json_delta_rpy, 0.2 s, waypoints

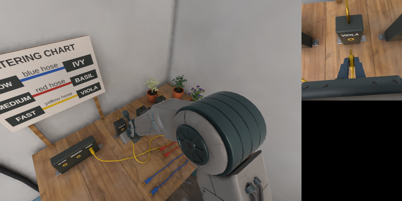R 175 575 926, 3 50 -87, 100 -7 -1, 13. Base. Head 46 43. Camera -18 211 1549, 51 52 -68, 72 -70 0

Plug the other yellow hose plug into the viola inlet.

{"arm": {"position": {"x": 1.1, "y": 13.0, "z": -2.2}, "rotation": {"roll": 0.1, "pitch": -0.3, "yaw": -0.1}, "grip": 0.00}}
